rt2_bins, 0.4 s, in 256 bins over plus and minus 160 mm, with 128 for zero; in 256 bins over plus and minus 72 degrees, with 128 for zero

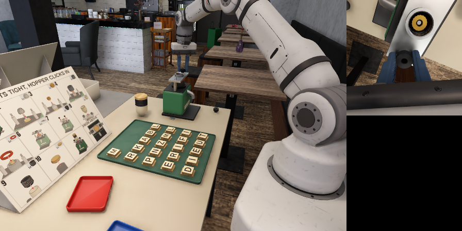R 636 -400 201, 1 0 -100, 73 69 0, 25. Base. Camera 107 525 500, 47 -75 -46, -84 -54 2

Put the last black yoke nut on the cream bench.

0 128 128 128 128 128 119 163 128 128 128
